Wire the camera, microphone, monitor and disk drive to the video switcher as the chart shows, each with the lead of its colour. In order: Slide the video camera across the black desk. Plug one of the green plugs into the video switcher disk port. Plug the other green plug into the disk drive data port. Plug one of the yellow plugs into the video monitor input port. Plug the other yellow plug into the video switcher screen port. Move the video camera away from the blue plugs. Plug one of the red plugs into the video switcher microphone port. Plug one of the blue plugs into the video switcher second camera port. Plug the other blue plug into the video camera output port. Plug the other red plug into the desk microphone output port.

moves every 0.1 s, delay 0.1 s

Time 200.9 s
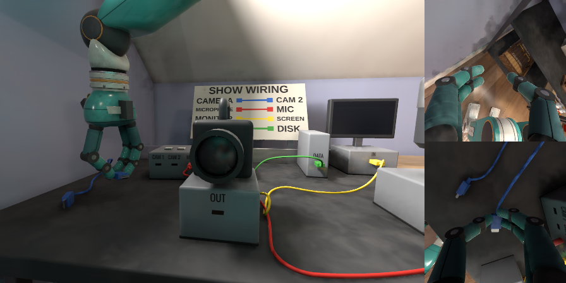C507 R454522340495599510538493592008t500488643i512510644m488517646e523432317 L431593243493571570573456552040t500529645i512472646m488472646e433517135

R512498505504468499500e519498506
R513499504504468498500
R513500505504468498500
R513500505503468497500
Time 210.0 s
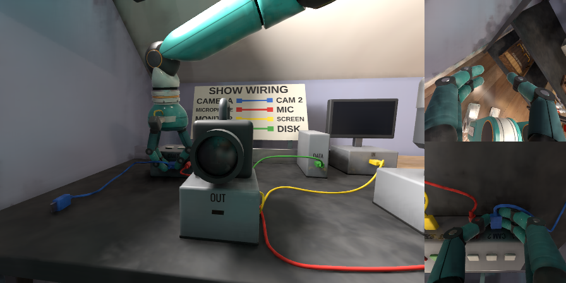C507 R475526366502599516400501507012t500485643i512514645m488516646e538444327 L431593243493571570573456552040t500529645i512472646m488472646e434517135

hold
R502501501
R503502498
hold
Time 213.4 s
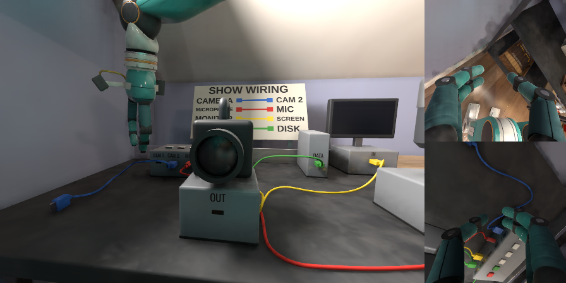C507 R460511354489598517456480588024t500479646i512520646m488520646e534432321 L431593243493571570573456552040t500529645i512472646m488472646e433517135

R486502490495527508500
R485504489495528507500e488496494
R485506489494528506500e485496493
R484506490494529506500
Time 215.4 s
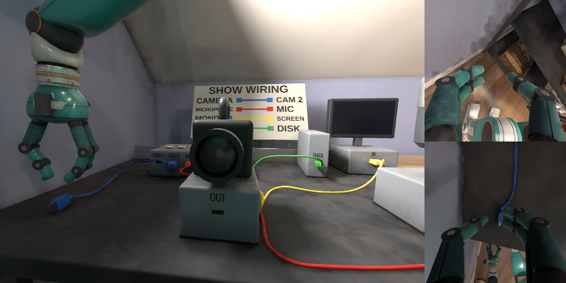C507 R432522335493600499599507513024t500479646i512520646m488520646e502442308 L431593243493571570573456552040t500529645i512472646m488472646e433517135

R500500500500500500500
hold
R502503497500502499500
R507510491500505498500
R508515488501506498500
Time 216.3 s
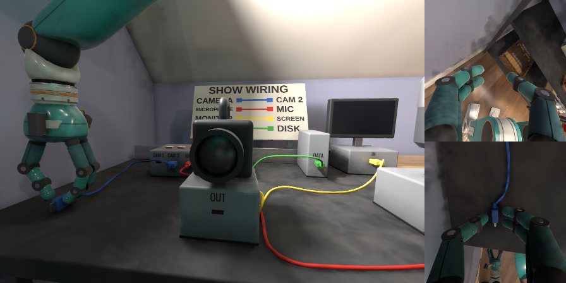C507 R435529330496600500600504506024t500479646i512520646m488520646e503441308 L431593243493571570573456552040t500529645i512472646m488472646e433517135

hold
hold
R500500500t500505500i500496500m500496500
Rt500506500m500495500
Rt500506500i500496500m500495500
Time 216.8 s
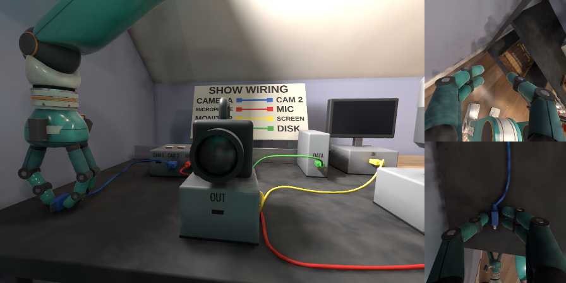C507 R435531330496600500600504506022t500480646i512520646m488519647e502442309 L431593243493571570573456552040t500529645i512472646m488472646e433517135

Rt500506500i500495500m500495500
Rt500506500m500495500
Rt500506500i500495500m500495500
Rt500501500i500499500m500498500
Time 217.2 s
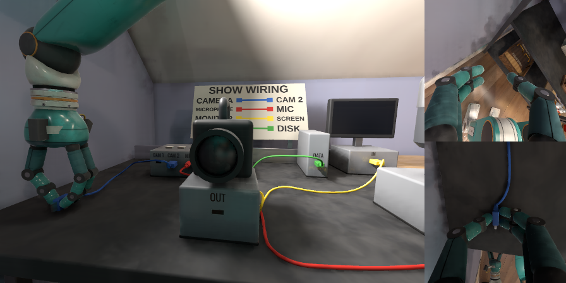C507 R435531330496600500600504506009t500487646i512515647m488513647e502442309 L431593243493571570573456552040t500529645i512472646m488472646e433517135

Rt500505498i500497499m500497499
Rt500509495i500494497m500494497
Rt500512494i500492496m500492496
Ri500492497
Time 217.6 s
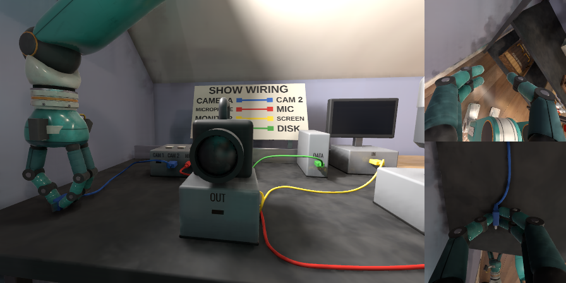C507 R435531330496600500600504506007t500489646i512514646m488512647e502442309 L431593243493571570573456552040t500529645i512472646m488472646e433517135

R500496500i500491497m500491496
R500492500m500491497
R502487499
R503486497e503487497
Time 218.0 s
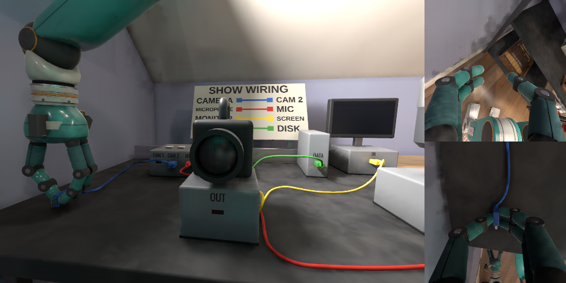C507 R435529330496600500600504506006t500490645i512513646m488512646e503442309 L431593243493571570573456552040t500529645i512472646m488472646e433517135

R504487497
R503490497
R502494498
hold
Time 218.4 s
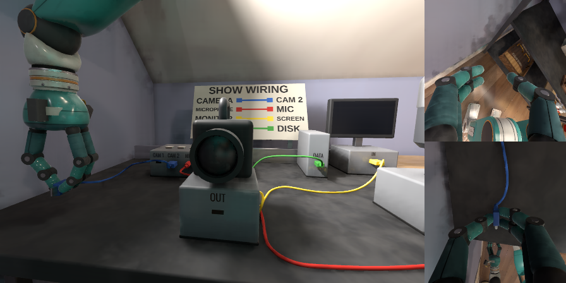C507 R437524329496600500600504506006t500490645i512513646m488512647e504437308 L431593243493571570573456552040t500529645i512472646m488472646e433517135

hold
hold
B497501495
B488505481
B477511462
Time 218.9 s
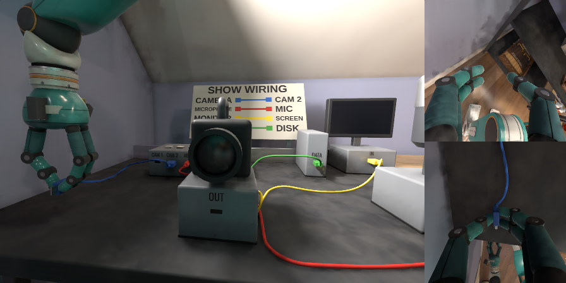C507 R437524329496600500600504506006t500490645i512513646m488512647e504436308 L431593243493571570573456552040t500529645i512472646m488472646e434517135

B468515448
B464517443
B466516447
R500500501 B474512459
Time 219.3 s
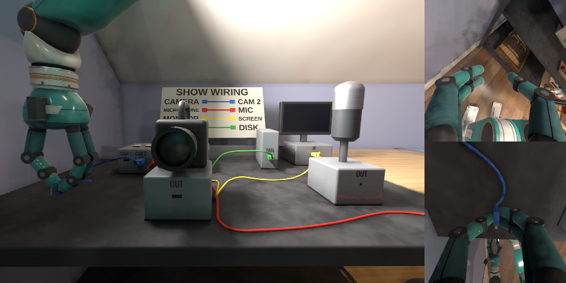C507 R437523329496600500600504506006t500490645i512513646m488512647e502436310 L431593243493571570573456552040t500529645i512472646m488472646e435517136

B486506477
hold
hold
hold
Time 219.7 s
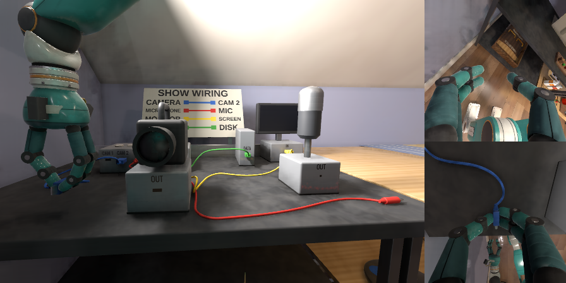C507 R437523329496600500600504506006t500490645i512513646m488512647e505436308 L431593243493571570573456552040t500529645i512472646m488472646e433517135

hold
hold
hold
R500500501500499500500
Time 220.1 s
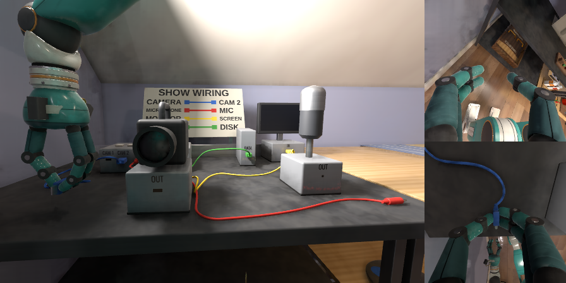C507 R437523329496600500600504506006t500490645i512513646m488512647e505436308 L431593243493571570573456552040t500529645i512472646m488472646e433517135

R501501501500493500500
R502502501500486500500
R502503502500479499500
R502503503501474499500
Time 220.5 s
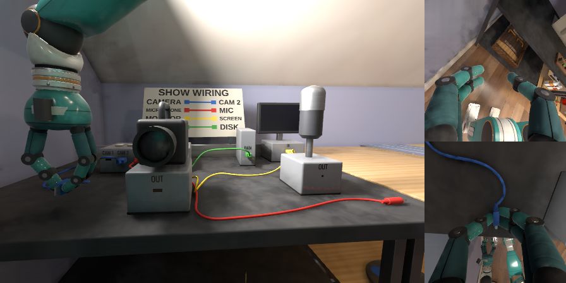C507 R437524329497600499598504520006t500490645i512513646m488512647e505437309 L431593243493571570573456552040t500529645i512472646m488472646e433517135

R503503503501472499500t500509496m500490496
R504504502500472499500e503505504
R504504503500472499500
R503504502501472499500
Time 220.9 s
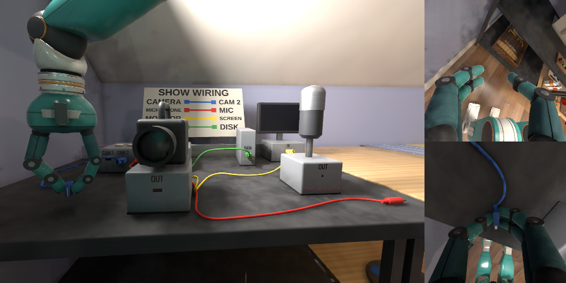C507 R439525330498600498582503558006t500489645i512513646m488512646e507440311 L431593243493571570573456552040t500529645i512472646m488472646e433517135

R503504503501471500500
R503505502501472500500
R503508502500475499500
R502509502500478499500e498508502
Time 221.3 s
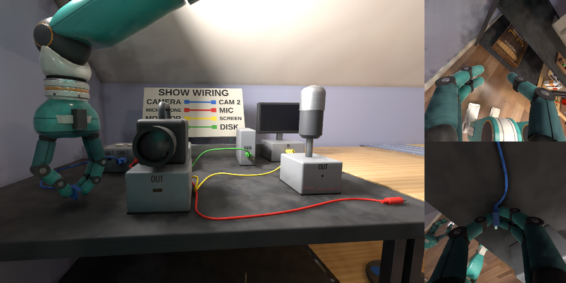C507 R440528331499600499551502586006t500489645i512513646m488512646e508443314 L431593243493571570573456552040t500529645i512472646m488472646e433517135

R501509502501486500500
R500507501t500507497i500494498m500493497
R501504500500500500500t500502499i500498499m500498499
Rt500499500i500501500m500501500
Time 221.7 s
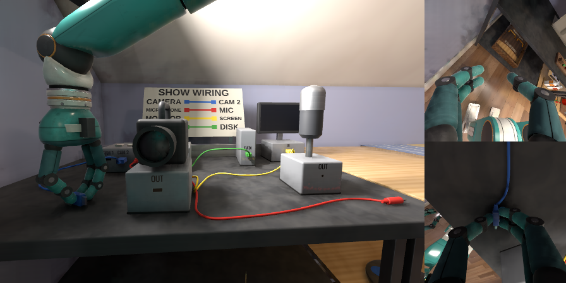C507 R440531332499600499536501593006t500489645i512513646m488512646e508445314 L431593243493571570573456552040t500529645i512472646m488472646e433517135

Rt500498500i500502500m500502500
Rt500497500i500503500m500503500
Rt500496500i500504500m500504500
Rt500492500i500506500m500506500
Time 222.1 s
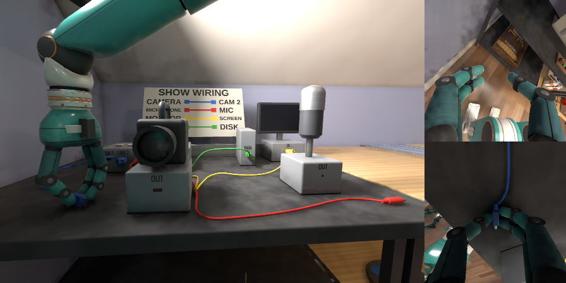C507 R441531332499600498537502593012t500486645i512516646m488515646e508446314 L431593243493571570573456552040t500529645i512472646m488472646e433517135

Ri500504500
hold
hold
R499498500
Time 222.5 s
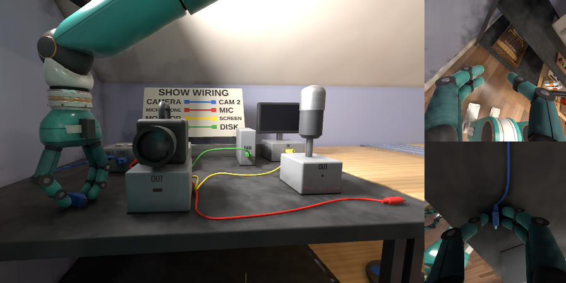C507 R441531332499600498537502593024t500479646i512520646m488520646e508446314 L431593243493571570573456552040t500529645i512472646m488472646e433517135

R499491500503500499500
R499483499508500497500
R500482497513500495500
R499485497516500493500
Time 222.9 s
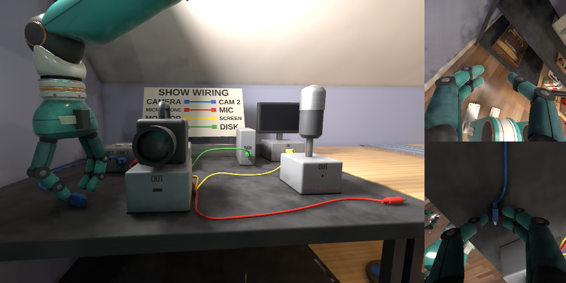C507 R440526332502600506537493593024t500479646i512520646m488520646e507442313 L431593243493571570573456552040t500529645i512472646m488472646e433517135

R499489498515500494500
R499493499511500495500
R500496500506500498500
R500499500502500499500
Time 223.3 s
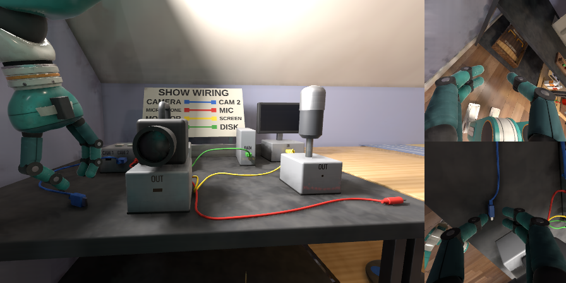C507 R440522332510596525535473590024t500479646i512520646m488520646e502436305 L431593243493571570573456552040t500529645i512472646m488472646e433517135

hold
hold
R499503498505501498500t500503500i500497500m500497500
R498506496510502496500t500507498i500496499m500495499
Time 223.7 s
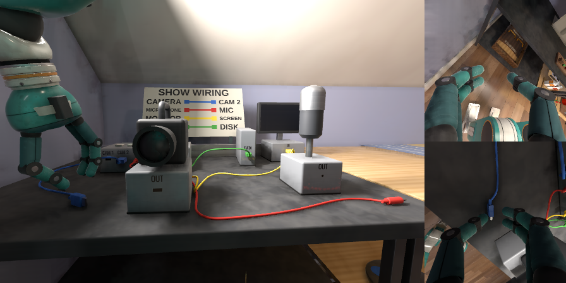C507 R440522332511596526535472589024t500479646i512520646m488520646e502435305 L431593243493571570573456552040t500529645i512472646m488472646e433517135

R496508494515502494500t500503500i500497500m500497500
R496510495517502493500t500504500i500496500m500496500e479512482
R496512496515502494500t500503501m500496501e480517485
R497513497511502496500t500504500i500496500m500496500
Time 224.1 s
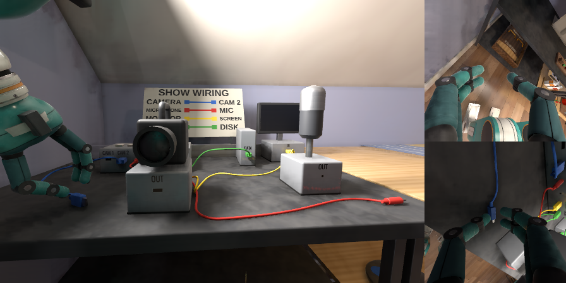C507 R439526330520587546534450580015t500484645i512516646m488516646e494438298 L431593243493571570573456552040t500529645i512472646m488472646e434517135

R499511498506501497500t500503500i500496500m500496500
R500509499t500508497i500494498m500494498
R500505500t500501500i500498500m500498500
Rt500504498i500497499m500496498
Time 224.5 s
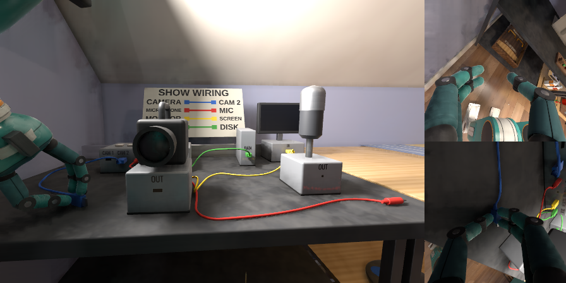C507 R439529330523582552533443575004t500490644i512511645m488512646e489443294 L431593243493571570573456552040t500529645i512472646m488472646e433517135

Ri500499500m500496499
Rt500502499
hold
R500503500
R500504500
R501504501499500501500t500499501m500497499
R501504503498500501500t500496502i500502501m500501500
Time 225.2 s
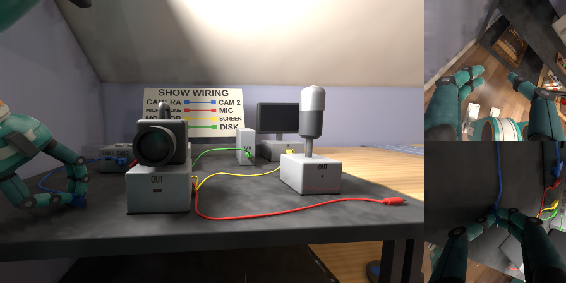C507 R439529330524582553533442575002t500492643i512510646m488512646e489443294 L431593243493571570573456552040t500529645i512472646m488472646e433517135

R502504504495500502500t500494502i500503501m500502500
R502504504492500503500t500493501i500505501m500504500
R503504505489499505500m500503500
R503504506487499506500t500496500i500504500m500503500
